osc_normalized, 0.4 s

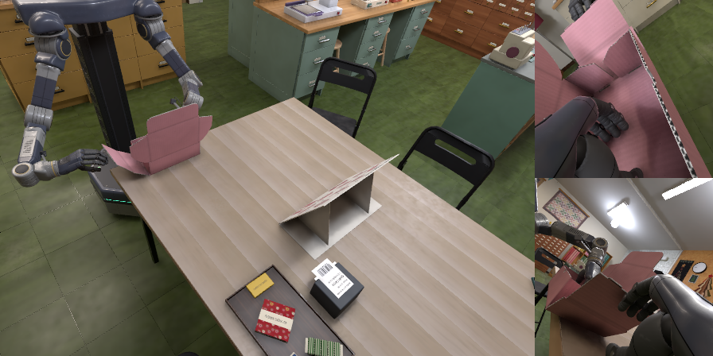R 531 -276 75, 22 78 -59, 16 57 81, 43, tips 14 18 124, 21 76 125, 4 76 125, -13 78 122, -27 79 109. L 551 23 17, 0 0 -100, -17 99 0, 51, tips 15 -14 124, 21 -81 125, 4 -79 125, -13 -80 121, -27 -82 110. Base. Camera 1569 -466 992, -47 52 -71, 66 74 11

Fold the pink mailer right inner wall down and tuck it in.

[0.005, 0.295, 0.055, -0.005, 0.011, 0.041, -0.06, 0.005, -0.023, 0.000, 0.000, 0.023, -0.003, 0.000, 0.019, 0.005, 0.000, 0.020, 0.000, 0.000, 0.026, 0.000, 0.000, 0.000, 0.000, 0.000, 0.000, 0.000, 0.26, 0.000, 0.000, 0.000, 0.000, 0.000, 0.000, 0.000, 0.000, 0.000, 0.000, 0.000, 0.000, 0.000, 0.000, 0.000, 0.000, 0.000, 0.000]
